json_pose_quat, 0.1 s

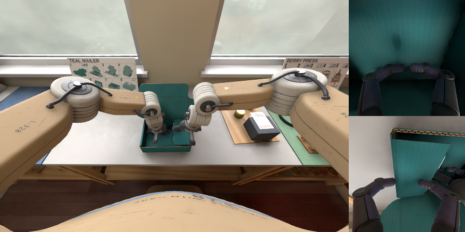R 408 -56 878, 31 11 -94, -5 99 10, 45, tips 0 -32 130, 0 31 130. L 431 86 797, 19 0 -98, 0 100 0, 10, tips 0 14 125, 0 -12 126. Base. Head 0 52. Camera 92 -1 1404, 62 0 -79, 0 -100 0
{"right": {"position": [0.408, -0.056, 0.878], "rotation": [0.159, -0.017, 0.986, 0.053], "gripper": 0.045, "thumb": [0.000, -0.032, 0.130], "index": [0.000, 0.031, 0.130]}, "left": {"position": [0.431, 0.086, 0.797], "rotation": [0.093, -0.002, 0.996, 0.001], "gripper": 0.010, "thumb": [0.000, 0.014, 0.125], "index": [0.000, -0.012, 0.126]}, "base": [0.000, 0.000, 0.000], "head": [0.001, 0.901]}

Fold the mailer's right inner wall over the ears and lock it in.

{"right": {"position": [0.408, -0.056, 0.876], "rotation": [0.157, -0.016, 0.986, 0.051], "gripper": 0.047, "thumb": [0.000, -0.031, 0.130], "index": [0.000, 0.032, 0.132]}, "left": {"position": [0.429, 0.086, 0.788], "rotation": [0.092, -0.002, 0.996, 0.000], "gripper": 0.016, "thumb": [0.000, 0.017, 0.129], "index": [0.000, -0.016, 0.130]}, "head": [0.004, 0.899]}
